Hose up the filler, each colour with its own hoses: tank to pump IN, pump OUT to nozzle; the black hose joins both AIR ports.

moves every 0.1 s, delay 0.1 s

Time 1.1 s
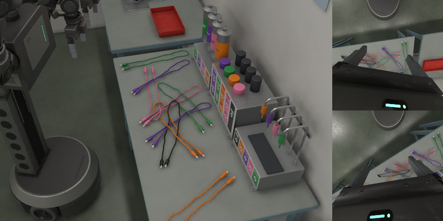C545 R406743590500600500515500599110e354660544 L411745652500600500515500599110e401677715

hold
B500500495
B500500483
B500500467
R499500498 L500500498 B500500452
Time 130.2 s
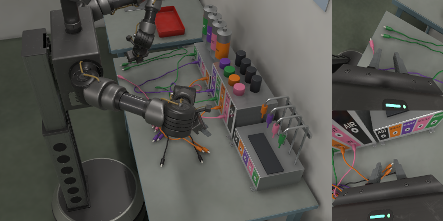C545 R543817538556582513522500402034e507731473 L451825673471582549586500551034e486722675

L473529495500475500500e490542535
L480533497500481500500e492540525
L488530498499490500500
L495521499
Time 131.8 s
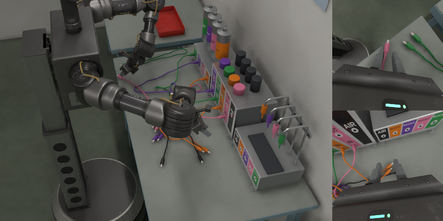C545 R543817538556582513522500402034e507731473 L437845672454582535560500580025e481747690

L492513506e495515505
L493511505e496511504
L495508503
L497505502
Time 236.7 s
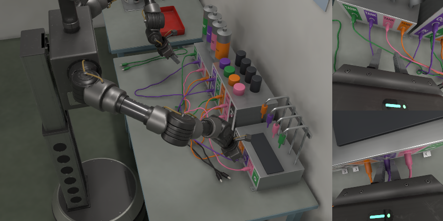C545 R581843519550586511522499402015e509747478 L512816665555582513522500403034e470722706

R510499503501499498500 L504502501
R506499502501499499500 L503502501
R502499501501499500500
R502500500e500497499 L502501500
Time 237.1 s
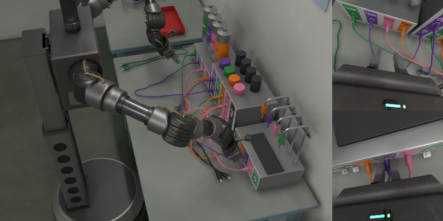C545 R581843519550586511522499402015e509747477 L513817665555582513523500403034e470722706

hold
R502500501
R502500500500500499500 L501500499
hold
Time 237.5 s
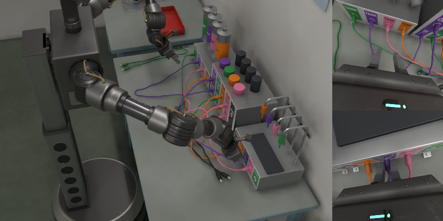C545 R581843519550586511522500402015e509746477 L513817665555583513523500403034e470722706

hold
hold
R506500502501500498500
R510500503501500496500 L500500500
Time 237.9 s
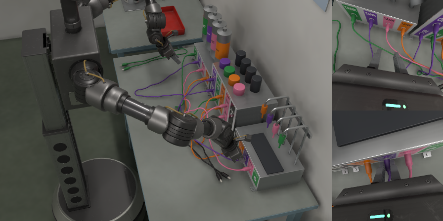C545 R581843519550586511522500402015e509746477 L513817665555583513523500403034e470722706

R514500506501500494500
R517500507501500493500
R518500507 L503502501
R519499508501499497500 L503503502
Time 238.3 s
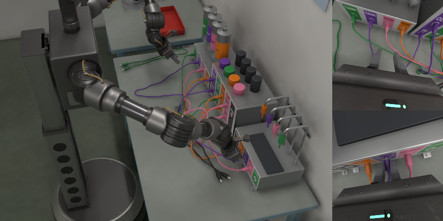C545 R581843519553584511522499402015e508748477 L513816664555582513522500403034e470722706

R520499508501499500500
R519498508501500502500
R517498508500500502500
R516498508501500501500 L504502501
